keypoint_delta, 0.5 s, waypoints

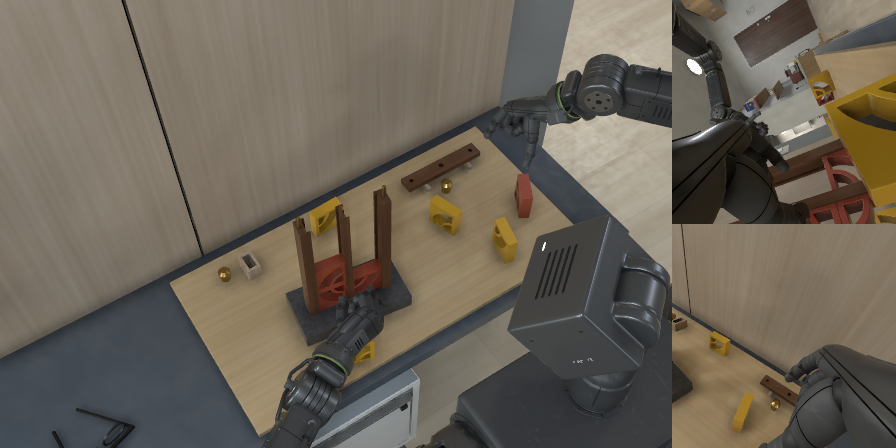R 230 1051 924, -28 93 -25, -62 2 78, 51, tips 13 -4 105, 13 83 105, 5 36 62, -9 34 55, -18 33 50. L -24 1173 719, -14 18 97, -95 26 -18, 21, tips 12 -16 104, 12 -63 106, 5 -36 62, -9 -34 55, -18 -33 50. Base. Camera 1304, -4 80 59, 100 5 0

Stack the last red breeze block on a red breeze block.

R643630538367451524435448544t500501500i500500500m500500499l500500500 L500500500504499501496501499t500500500i500500500m500500500r500500499l500500500 B500500500
